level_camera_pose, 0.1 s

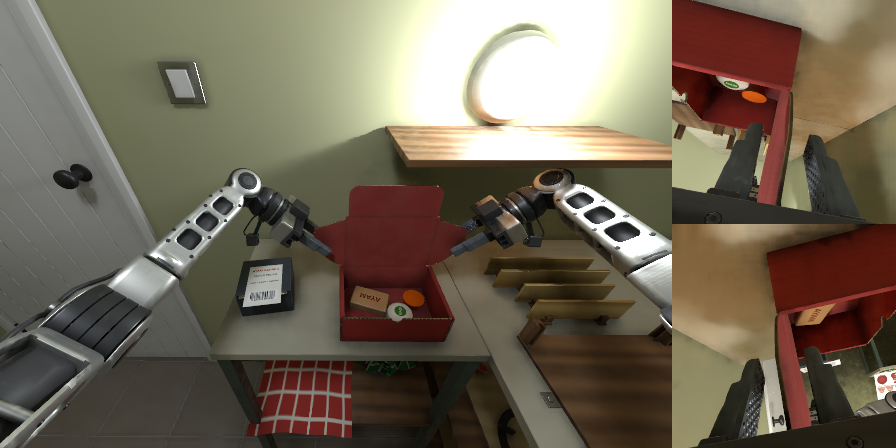R 264 348 431, -75 66 1, -1 0 -100, 34. L -25 349 433, 75 66 -1, 1 0 100, 34. Base. Camera 1296, 0 56 83, 100 0 0
R566587358425566501499500400034 L494587358575566499501500600034 B500500500

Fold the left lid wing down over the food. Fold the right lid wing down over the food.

R566587358425566501499500400000 L494587358575566499501500600000
